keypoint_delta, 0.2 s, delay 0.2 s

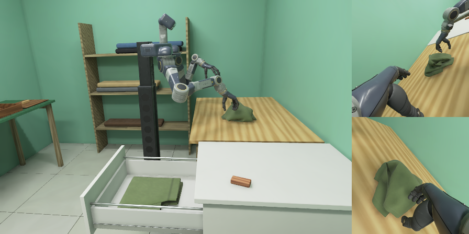R 357 455 1589, 0 100 0, 97 0 26, 48, tips 15 15 124, 21 78 126, 4 79 125, -12 79 122, -27 81 109. L 296 294 2013, 26 94 -23, -70 34 63, 96, tips 15 12 123, 21 -105 124, 4 -106 126, -12 -107 122, -27 -104 103. Base. Camera 747, -1 30 95, 100 4 0

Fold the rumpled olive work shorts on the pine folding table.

R500511500495501499504501501t500500500i500500499m500500500r500500500l500500500 L500500500t500500500m500500500r500500500l500499500 B500500500
